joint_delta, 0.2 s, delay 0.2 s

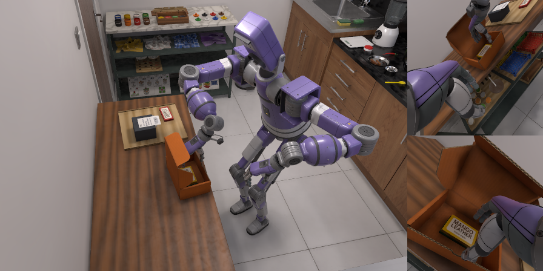R joints 119 10 -104 99 54 -85 106, 519 59 937, 1 0 -100, 98 -19 1, 75, tips 15 2 125, 21 92 126, 4 92 126, -12 92 122. L joints 105 103 -81 128 102 -52 -19, 368 331 994, 0 0 -100, -77 64 0, 40, tips 15 -19 124, 21 -74 126, 4 -75 126, -13 -75 122. Torso joints 428. Base. Camera 1030 932 2030, -40 -62 -67, -85 53 2

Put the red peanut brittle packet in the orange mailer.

R543643503727511443555501t500500500i500500500m500500500r500500500 L501501503501501497501500t500500500i500500500m500500500 T499 B500500500
